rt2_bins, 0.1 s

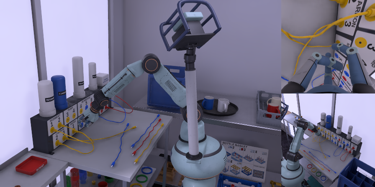R 599 185 115, 54 -6 -84, 71 -50 49, 29, tips 0 28 102, 17 10 146, -17 10 146. Base. Camera -283 1545 889, 33 -88 -33, -93 -36 2

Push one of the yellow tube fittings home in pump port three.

0 119 116 129 130 117 112 205 128 128 128 128 128 128 128 128 128 128 128 128
